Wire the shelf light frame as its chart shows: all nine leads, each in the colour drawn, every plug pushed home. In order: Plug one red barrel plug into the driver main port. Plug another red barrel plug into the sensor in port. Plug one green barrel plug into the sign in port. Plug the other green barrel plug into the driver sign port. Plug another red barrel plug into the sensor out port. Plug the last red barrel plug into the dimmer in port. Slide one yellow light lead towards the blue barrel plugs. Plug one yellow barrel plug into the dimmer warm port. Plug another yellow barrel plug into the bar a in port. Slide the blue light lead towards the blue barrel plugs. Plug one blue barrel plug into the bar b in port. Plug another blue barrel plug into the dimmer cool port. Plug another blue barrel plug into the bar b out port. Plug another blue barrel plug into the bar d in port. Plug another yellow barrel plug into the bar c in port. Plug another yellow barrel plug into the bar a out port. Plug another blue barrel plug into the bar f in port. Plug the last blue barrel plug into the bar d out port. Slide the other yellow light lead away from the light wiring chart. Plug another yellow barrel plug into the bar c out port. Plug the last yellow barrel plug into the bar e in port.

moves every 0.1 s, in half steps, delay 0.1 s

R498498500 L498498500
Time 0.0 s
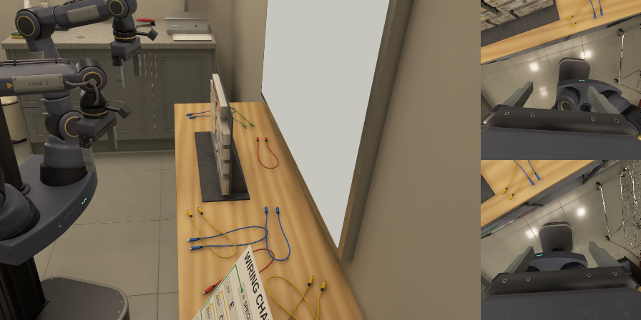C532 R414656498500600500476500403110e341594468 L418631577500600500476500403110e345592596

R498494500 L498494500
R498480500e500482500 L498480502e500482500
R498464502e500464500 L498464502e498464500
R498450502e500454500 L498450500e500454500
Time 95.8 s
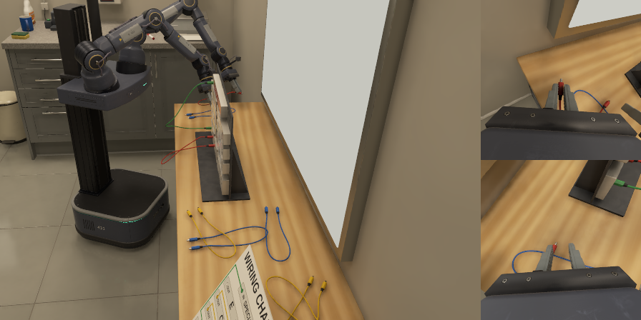C532 R483728754536582455421500438030e406626768 L513724795550573453454476414010e441624855

R498498492
hold
hold
hold
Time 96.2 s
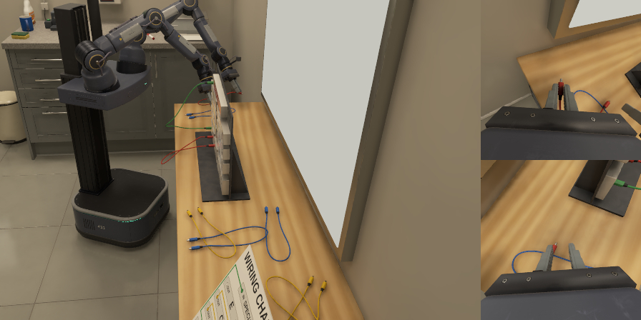C532 R483728754536582455421500438030e406625769 L514724795550573453454477414010e442624855

hold
R501498504503508501500 L515484495491504505500
R505498509503520501500 L530468490482506510500
R509500516505532503500 L534464489480508511500
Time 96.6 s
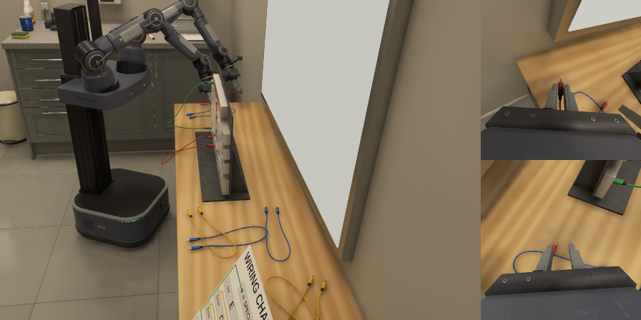C532 R483727755533582454419500442030e406626768 L516722794547572449453472416010e442624855

R512500523508542504500 L529468491482506510500
R513500525509544503500 L515482495489504506500
R513500525509542503500 L505490496
R508500518507532502500
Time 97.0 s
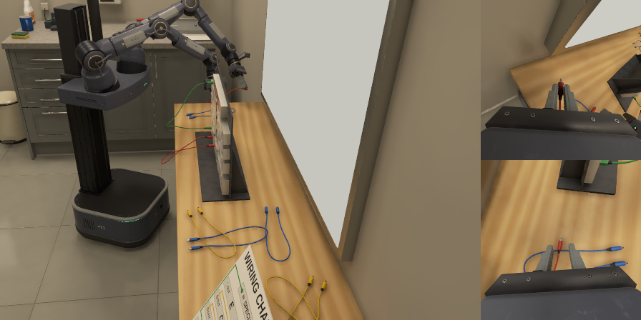C532 R486728760517586451405500468030e412636767 L521718793541569440452460422010e443625852

R504500511504520501500
R499498504502510499500
hold
R497498497500500500500
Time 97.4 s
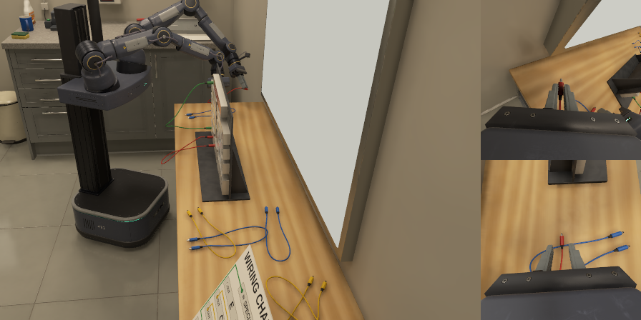C532 R487728763509587452402500481030e415644765 L521717793541569440452461422010e443625852

hold
R497498499
hold
R497500499
R497514490500502500500
R499528484500504500500
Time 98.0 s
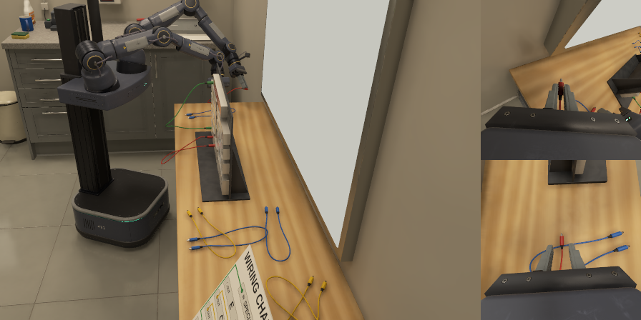C532 R487728762509587452402500481030e415644765 L521717793541569440452461422010e443625852

R499542477500506500500
R501546477500506500500
R499538479500506500500
R498528486
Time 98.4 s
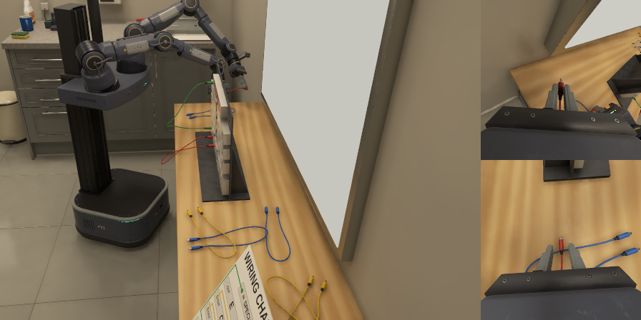C532 R488736758507587451401500485030e417651763 L521717793541569440452461422010e443625852

R497522490
R498518492
R499512496
hold
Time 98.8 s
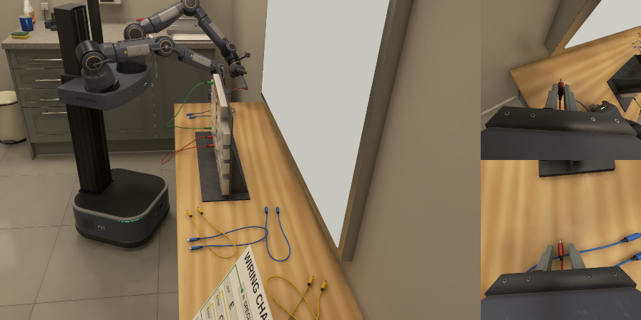C532 R488742756506587451401500487030e418655761 L521717793541569440452461422010e443625852

hold
R497496499502502499470
hold
R497498499500500500500
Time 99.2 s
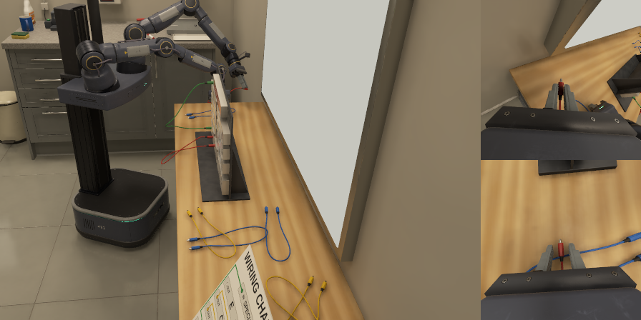C532 R488742756506587451401500487030e418656761 L521717793541569440452461422010e443625852

hold
hold
hold
hold
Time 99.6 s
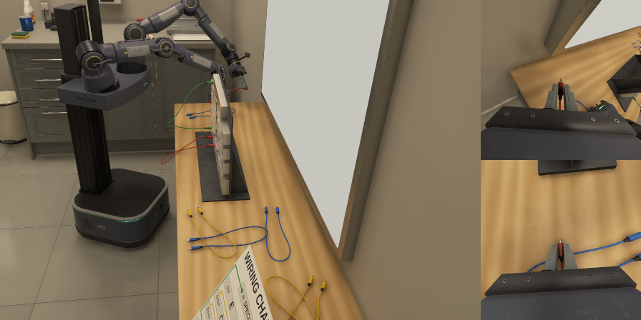C532 R488742756506587451401500487011e418656761 L521717793541569440452461422010e443625852

hold
R497476499
R496454499 L499496503
R495438504 L501486515
R494430508 L504472530
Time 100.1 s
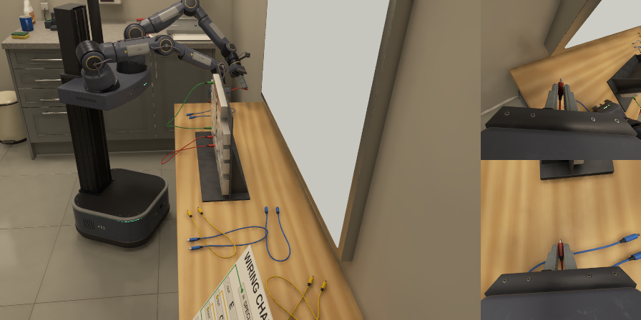C532 R488738756506587451401500487011e418652762 L522717793541569440452461422010e443625852

R495414518 L507460542
R492402526 L507454548
R486388528499500498500 L496448546500498500500
R478386522499498498500 L477446533499496498500
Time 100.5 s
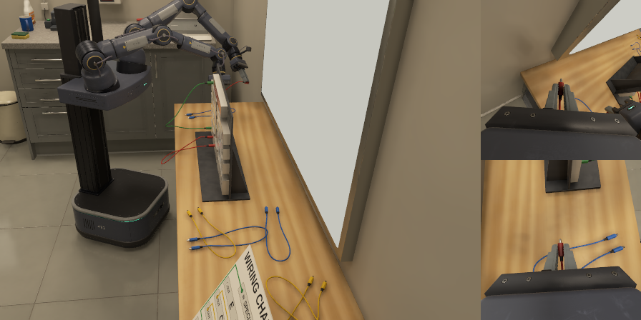C532 R488720760506587451401500487011e415640763 L523710801541569440452461421010e440620854

R460388499497494497500 L452442514499494496500
R442398471496492495500 L430440498498494494500
R429408452496490495500 L412438483498492494500
R425412445496490495500 L401436476499492492500
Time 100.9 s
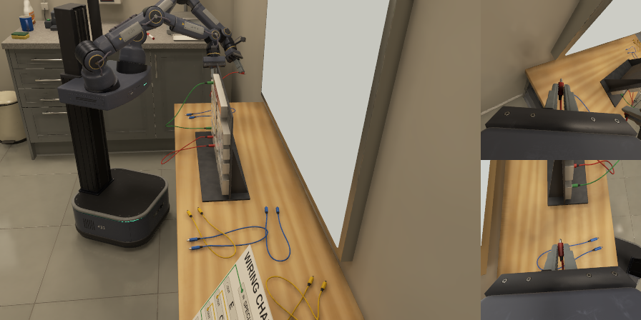C532 R480698760511586450401503483011e405618764 L515699805545567441454461420010e430609859

R422418443494490496500 L398438472499492492500
R424420443494490494500 L401442474498492494500
R429424445496490493500 L407444474498492494500
R435430450496490495500 L414446476498492494500
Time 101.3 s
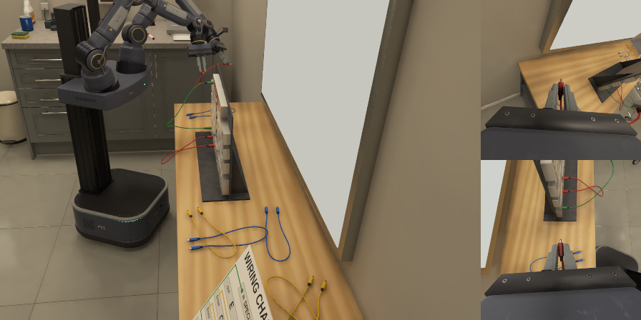C532 R465680749519584449403506475011e386595758 L494685800553564444458463417010e411597863

R452448463497494497500 L436462483498494494500
R471466476497498499500 L458478488
R486484488 L481488494
hold
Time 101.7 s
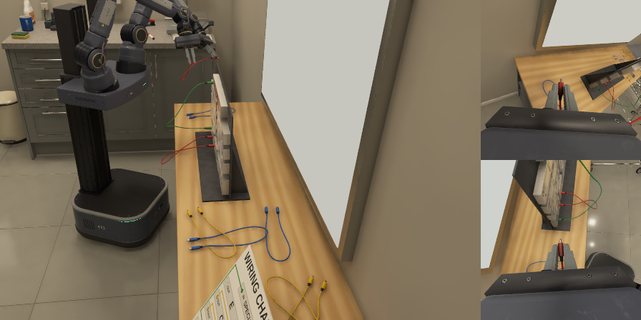C532 R454669741524582449405509470011e373584751 L480677796558562447461464416010e398592866

hold
hold
L496498499
hold
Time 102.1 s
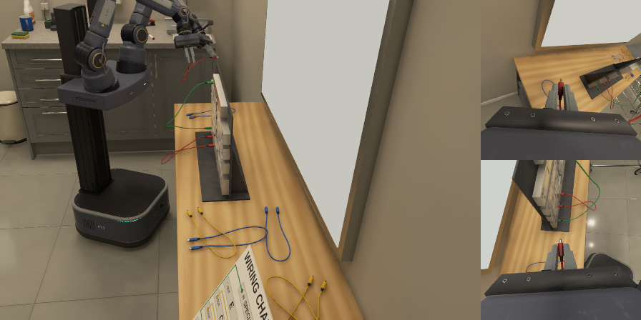C532 R454668740524582448405508470011e373584751 L479677796558562446460463416010e398592866

hold
B500498500
B501492500
B502483500
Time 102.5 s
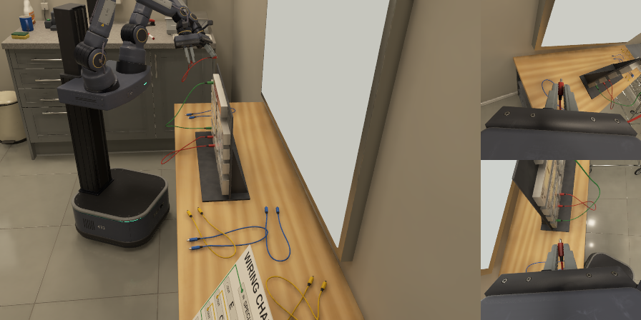C532 R454668740524582448405508470011e373584750 L479677796558562446460463416010e397592865

B503473500
B504463500
B506456500
B507449500
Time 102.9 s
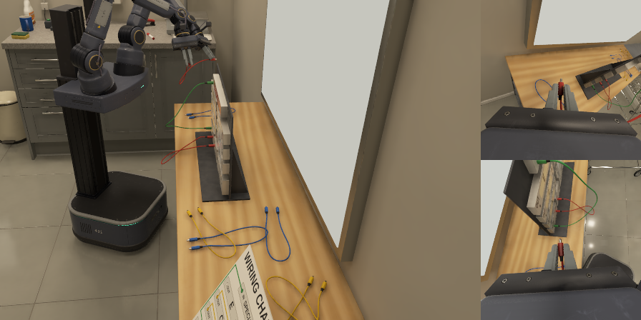C532 R452668729524582448405509470011e371584739 L477677785557562446460463416010e395592855

B507444500
B507438501
B508432501
B508431500
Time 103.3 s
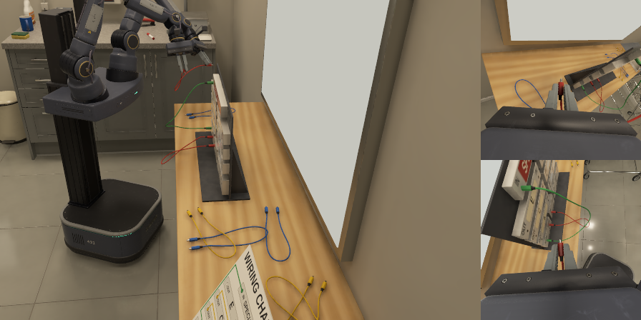C532 R448668709524582448405508470011e366584716 L474677766557562446460463416010e391592831

B508430500
B509430500
B509431500
B508435500
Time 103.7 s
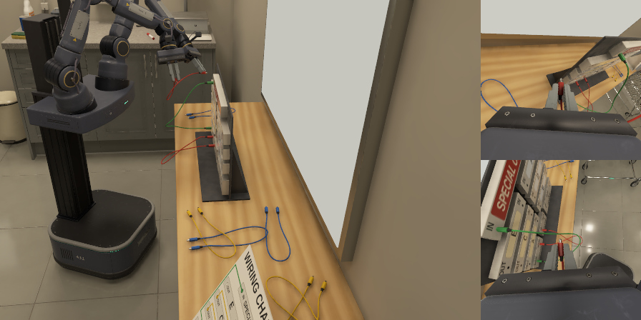C532 R442668677524582448405509470011e361584687 L467677733558562446461463416010e385592802

B507439500
B507443501
B506451500
B505458500
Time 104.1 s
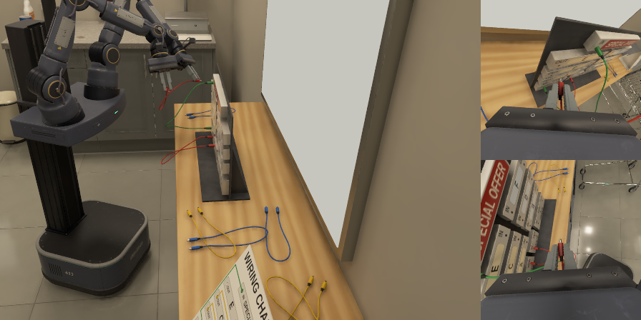C532 R437668653524582448405509470011e356584660 L463677709558562446461463416010e380592776

B504467500
B503475500
B502483500
hold
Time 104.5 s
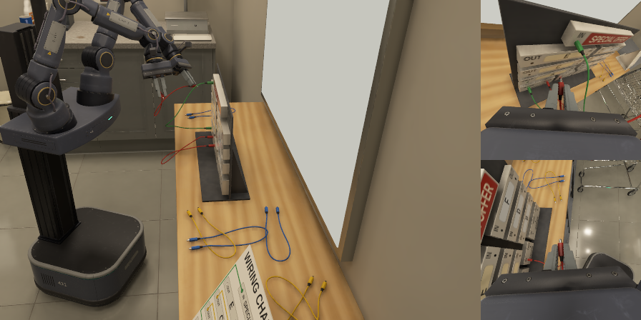C532 R434668635524582448405509470011e353584645 L459677691558562446461464416010e378592761

hold
hold
hold
hold
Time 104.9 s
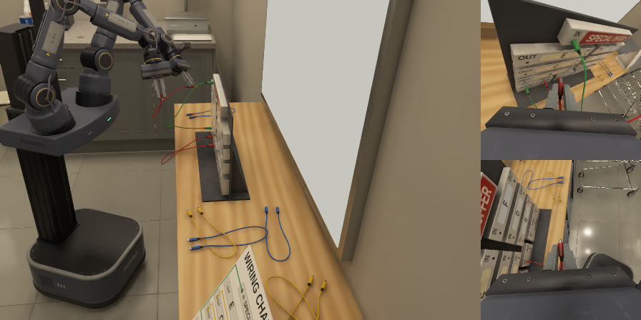C532 R434668634524582448405508470011e353584644 L459677690558562446461463416010e377592759

hold
hold
hold
R512518492503490495500 L494482481499500498500
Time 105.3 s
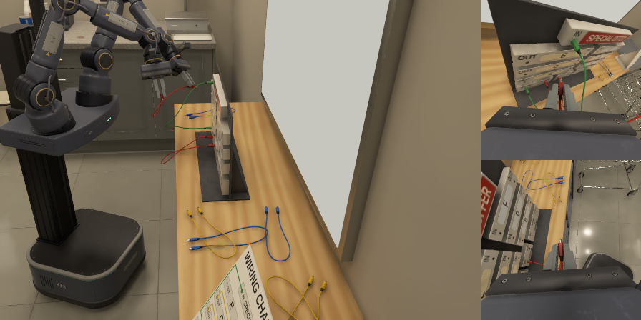C532 R434668633524582448405509470011e353584644 L459677690558562446461463416010e377592759

R527542481505478490500 L491464461501500496500
R546568468508464485500 L490448432502498493500
R559586462513452481500 L489438407501494491500
R557590462517446482500 L489448394501490491500
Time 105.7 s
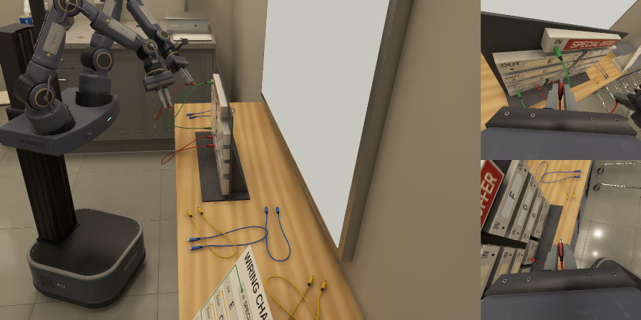C532 R440677630536582455411515456011e356585642 L458670682560560447460465415010e376588754

R551590464519442481500 L490462385502486493500e562508469
R544586469522440482500 L495492382504482494500e617540470
R539584471524438484500 L496520379506478494500
R532578470527440487500 L501546386507474496500
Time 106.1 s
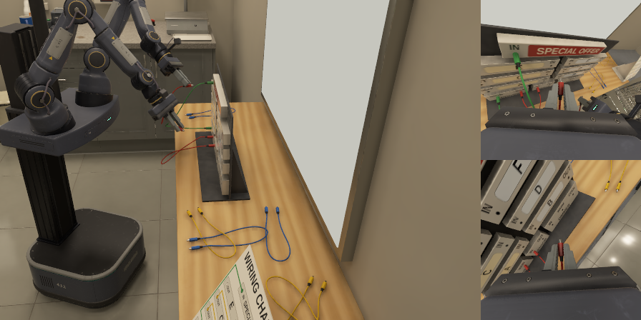C532 R453698622560579491443535426011e368589636 L457664655569558456469469410010e389589746

R526574470528440489500e583558361 L501564394508470498500
R524570471529440491500e574574360 L502584409508470499500
R524570476530440495500e569592381 L502600428508470499500
R527570481529442499500 L505614456508474504500
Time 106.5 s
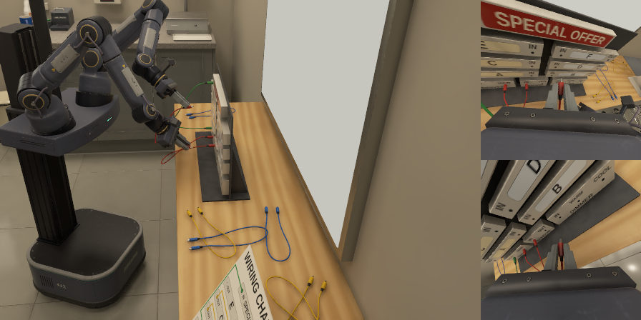C532 R460714617561572533481554418011e384601612 L459680634576560475489475404010e418605721

R531570486525446500500 L506622481504478507500e547586417
R542562501517460501500 L508624510503484510500e538582454
R554548516509478501500 L507624529504488511500e533580479
R552530523504490501500 L512616536501490510500
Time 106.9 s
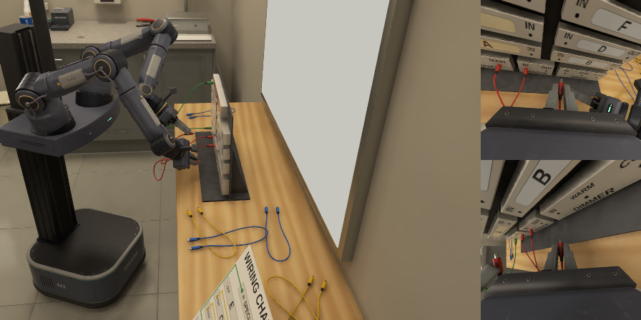C532 R469728615544565562507566426011e398624598 L460706631576565489505478402010e428622702

R539514517 L523600531501492508500
R531506511 L538582519500496506500
R526502508 L552560510499498504500
R516500505 L550534505e509534508
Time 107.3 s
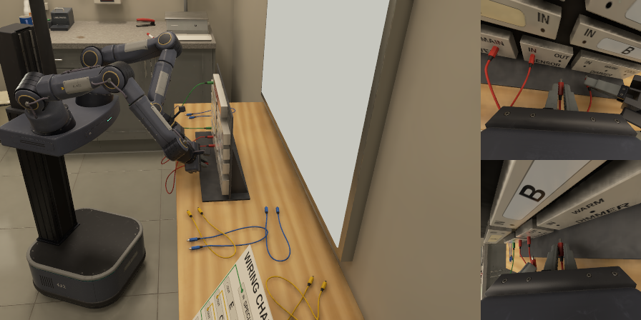C532 R477731618542564564509567427011e402635600 L467727636572569493511479403010e433636701

L539518502e507526508
L530506501
L526500502
L515500501
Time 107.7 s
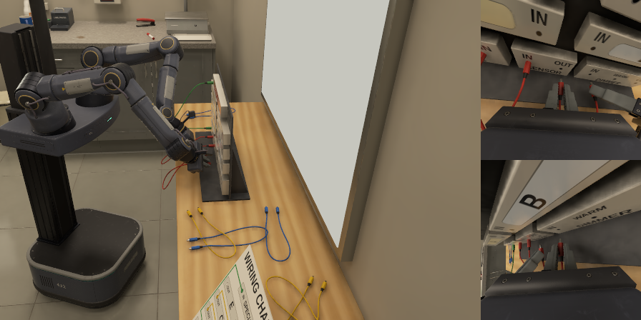C532 R479731619542564564509567427011e403637601 L476731637572569493511479403010e435641702

hold
L498498501
hold
hold
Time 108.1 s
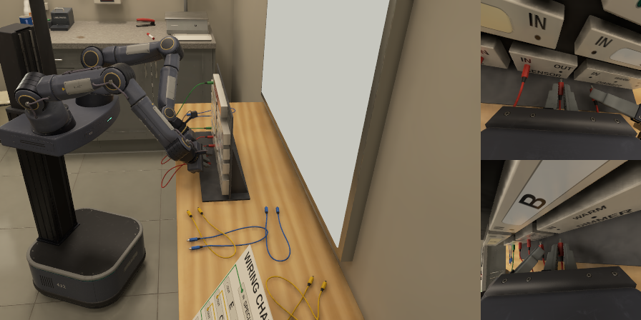C532 R479731619542564564509567427011e403637601 L477731637572569493511479403010e435641702

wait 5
R501498504501508489500 L501498504499502511500
R504498505502516480500 L504496505499504521500
R508496504501512485500 L508494504497504518500
R513496502 L511498503
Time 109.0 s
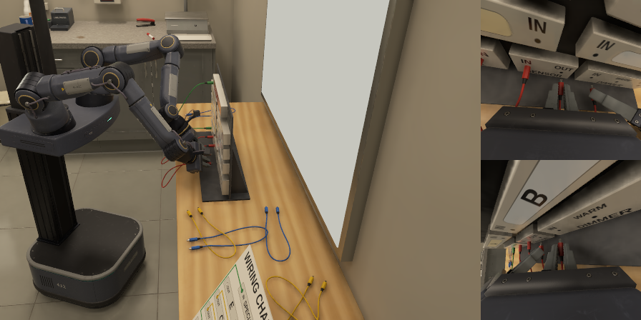C532 R479732619550561562509567427011e402635599 L478731638566574492511480403010e435640705

R516498503 L516500503
R516500503 L516500503
R513498502 L513498502
R513498500 L513496502
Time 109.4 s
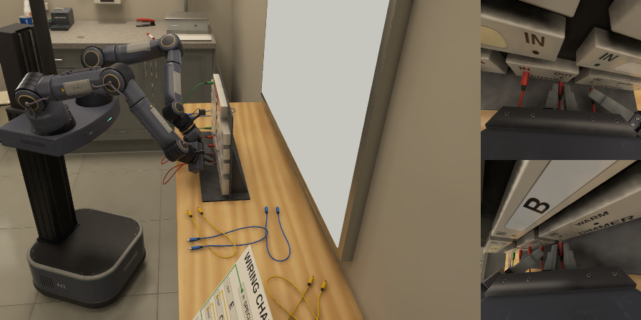C532 R483731620553559561510567426011e402637599 L481731638564576491511479403010e435640706

R513498500 L517496501
R515494499 L520494502
R516494499 L521494501
R518494498 L524494503
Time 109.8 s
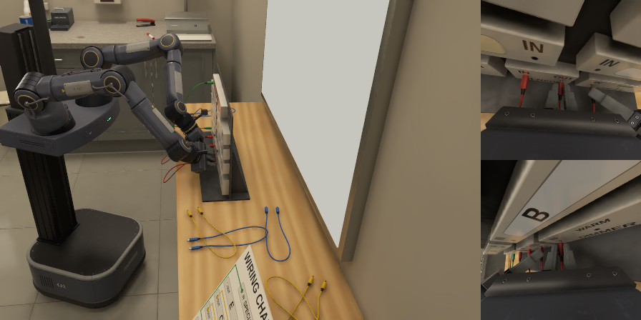C532 R484731620552560561510567427011e403639600 L482731639563577491511480403010e435640707

R520494498 L524494503
R520494498 L520494502
hold
hold
